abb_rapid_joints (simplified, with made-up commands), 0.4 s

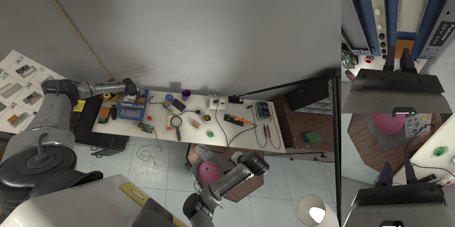R joints 3 -9 15 115 -11 -115 1, 384 -277 170, 0 0 -100, 35 94 0, 30. L joints 43 62 -79 80 73 -56 -49, 437 485 91, 0 0 -100, 94 34 0, 18. Torso joints 493. Base. Head 32 68. Camera 208 30 867, 32 20 -93, 53 -85 0
T_ROB_R: MoveAbsJ [3.3,-9.0,14.5,114.7,-10.5,-115.4,1.5], v10, fine, tool0;
T_ROB_R: g_MoveTo 30.3;
T_ROB_L: MoveAbsJ [42.6,62.2,-79.3,79.9,72.6,-55.6,-49.1], v10, fine, tool0;
T_ROB_L: g_MoveTo 17.9;
Set_torso [492.6];
Set_base [0.0,0.0,0.0];
Set_head [32.0,67.9];

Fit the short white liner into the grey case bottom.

T_ROB_R: MoveAbsJ [3.2,-8.9,14.5,114.6,-10.5,-115.3,1.5], v10, fine, tool0;
T_ROB_L: MoveAbsJ [41.2,64.6,-79.6,71.6,80.4,-51.6,-56.7], v200, fine, tool0;
Set_head [31.9,67.9];
